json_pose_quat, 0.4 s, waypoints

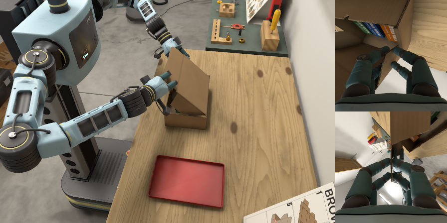R 439 -84 1058, 32 89 -32, -68 -2 -73, 0, tips 19 -6 130, 19 7 131, -19 8 130, -19 -6 131. L 470 122 965, 65 -46 -61, 26 89 -38, 6, tips 18 11 131, 19 -10 132, -19 -13 132, -19 7 129. Base. Camera 575 -799 1675, -14 67 -73, 98 18 -2
{"right": {"position": [0.439, -0.084, 1.058], "rotation": [0.574, -0.706, 0.402, 0.101], "gripper": 0.000, "thumb": [0.019, -0.006, 0.130], "index": [0.019, 0.007, 0.131], "middle": [-0.019, 0.008, 0.130], "ring": [-0.019, -0.006, 0.131]}, "left": {"position": [0.470, 0.122, 0.965], "rotation": [0.376, 0.048, 0.895, -0.235], "gripper": 0.006, "thumb": [0.018, 0.011, 0.131], "index": [0.019, -0.010, 0.132], "middle": [-0.019, -0.013, 0.132], "ring": [-0.019, 0.007, 0.129]}, "base": [0.000, 0.000, 0.000]}

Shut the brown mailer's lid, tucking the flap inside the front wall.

{"right": {"thumb": [0.019, 0.005, 0.123], "index": [0.019, -0.015, 0.118], "middle": [-0.019, -0.013, 0.119], "ring": [-0.019, 0.016, 0.119]}, "left": {"position": [0.468, 0.124, 0.967], "rotation": [0.367, 0.047, 0.899, -0.234], "gripper": 0.024, "thumb": [0.018, 0.023, 0.131], "index": [0.019, -0.023, 0.131], "middle": [-0.019, -0.023, 0.131], "ring": [-0.019, 0.023, 0.131]}}
